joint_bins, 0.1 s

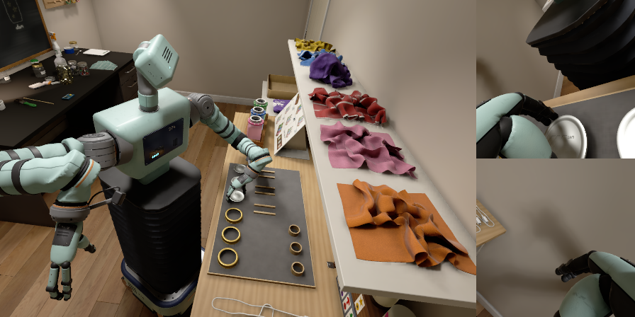R joints 113 117 -84 127 -145 125 -136, 359 -461 321, 0 0 -100, 50 -87 0, 81, tips 13 -10 103, 18 89 104, 3 90 105. L joints 21 40 -18 120 122 -118 -19, 328 165 27, -1 -1 -100, 33 94 -2, 73, tips 13 3 105, 17 -82 106, 3 -85 105. Torso joints 254. Base. Camera 759 -533 852, -42 67 -61, 81 58 7

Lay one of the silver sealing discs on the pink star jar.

128 128 128 128 128 128 128 255 128 128 128 128 128 128 128 128 128 128 128 128 128 128 128 128 239 128 127 128 128 128 128 128 129 128 128 128 128 128
